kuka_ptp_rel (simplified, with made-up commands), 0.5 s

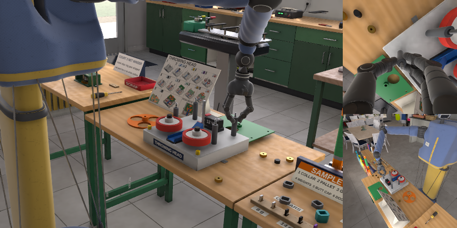R joints 92 53 -120 105 -63 -4 -6, 671 -383 910, -4 2 -100, -83 56 4, 11, tips 0 -16 176, 15 16 178, -15 17 177. Torso joints 871. Base. Camera -515 -1518 1548, 55 75 -36, 81 -58 3

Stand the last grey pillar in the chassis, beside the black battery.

PTP_REL {A1 -0.41, A2 -0.19, A3 -0.01, A4 -0.35, A5 0.30, A6 -0.14, A7 -0.15}
GRIP(13.9)
SET_thumb({thumb_x 0.0, thumb_y -10.0, thumb_z 2.4})
SET_index({index_x 0.0, index_y 7.7, index_z 1.5})
SET_middle({middle_x 0.0, middle_y 8.1, middle_z 2.6})
